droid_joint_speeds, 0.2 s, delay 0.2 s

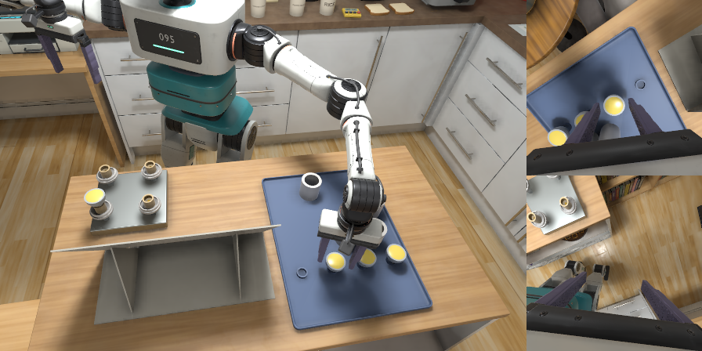R joints 112 70 -73 137 -56 108 -106, 259 -259 232, 0 0 -100, 0 -100 0, 128. L joints 83 69 -82 55 87 -90 -6, 465 617 58, -1 0 -100, 13 -99 -1, 66. Torso joints 369. Base. Camera 928 560 837, -63 -20 -75, -35 93 5

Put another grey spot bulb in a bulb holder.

[0.00, 0.00, 0.00, 0.00, 0.00, 0.00, 0.00, 0.00, 0.01, -0.01, 0.00, -0.02, 0.00, -0.01, 0.00, 0.69, 0.000, 0.000, 0.000, 0.00]
